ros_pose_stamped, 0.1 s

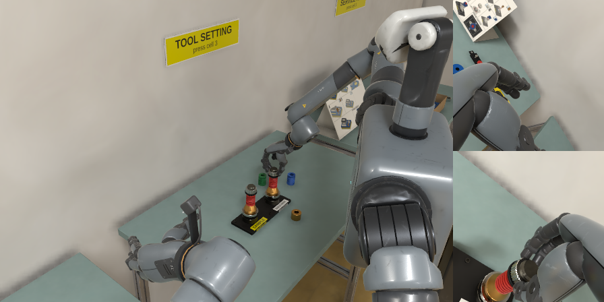R 384 -490 1001, 0 -1 -100, 91 -41 0, 30, tips 16 25 123, 26 71 124, 6 71 124, -13 40 64. L 443 259 1309, 32 -90 -30, -80 -43 42, 96, tips 17 13 122, 29 -106 123, 6 -107 125, -18 -107 121. Base. Camera 166 764 1807, 26 -83 -50, -95 -31 1
right_pose: {position: {x: 0.3837, y: -0.4896, z: 1.0013}, orientation: {x: 0.839, y: 0.544, z: -0.004, w: 0.002}}
right_gripper: {position: 0.0296}
right_thumb: {thumb_x: 0.0163, thumb_y: 0.0247, thumb_z: 0.1230}
right_index: {index_x: 0.0257, index_y: 0.0705, index_z: 0.1241}
right_middle: {middle_x: 0.0056, middle_y: 0.0710, middle_z: 0.1238}
right_ring: {ring_x: -0.0132, ring_y: 0.0405, ring_z: 0.0639}
left_pose: {position: {x: 0.4433, y: 0.2589, z: 1.3086}, orientation: {x: 0.748, y: -0.302, z: 0.392, w: 0.442}}
left_gripper: {position: 0.0960}
left_thumb: {thumb_x: 0.0168, thumb_y: 0.0126, thumb_z: 0.1220}
left_index: {index_x: 0.0291, index_y: -0.1060, index_z: 0.1235}
left_middle: {middle_x: 0.0056, middle_y: -0.1069, middle_z: 0.1246}
left_ring: {ring_x: -0.0180, ring_y: -0.1070, ring_z: 0.1210}
base: {forward: 0.0000, left: 0.0000, turn_left: 0.000}

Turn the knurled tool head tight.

right_pose: {position: {x: 0.3845, y: -0.4903, z: 1.0022}, orientation: {x: 0.866, y: 0.499, z: -0.004, w: 0.002}}
right_gripper: {position: 0.0146}
right_thumb: {thumb_x: 0.0197, thumb_y: 0.0504, thumb_z: 0.1151}
right_index: {index_x: 0.0247, index_y: 0.0557, index_z: 0.1213}
right_middle: {middle_x: 0.0056, middle_y: 0.0571, middle_z: 0.1200}
right_ring: {ring_x: -0.0132, ring_y: 0.0405, ring_z: 0.0616}
left_pose: {position: {x: 0.4432, y: 0.2589, z: 1.3086}, orientation: {x: 0.748, y: -0.302, z: 0.392, w: 0.442}}
base: {forward: 0.0001, left: -0.0001, turn_left: 0.000}
